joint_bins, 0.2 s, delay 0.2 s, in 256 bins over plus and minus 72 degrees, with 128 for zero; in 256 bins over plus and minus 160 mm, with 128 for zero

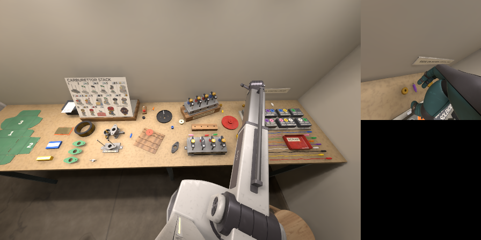R joints 4 87 254 -18 -55 32, 882 -92 968, -2 1 -100, 87 -49 -2, 42, tips 15 19 122, 23 77 123, 6 76 123, -9 31 78, -18 32 70. Torso joints 709. Base. Camera 23 195 1679, 54 20 -82, 34 -94 0

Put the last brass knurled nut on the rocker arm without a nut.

129 124 134 133 133 119 116 128 128 128 128 128 128 128 128 128 128 128 128 128 128 128 128 128 128 128
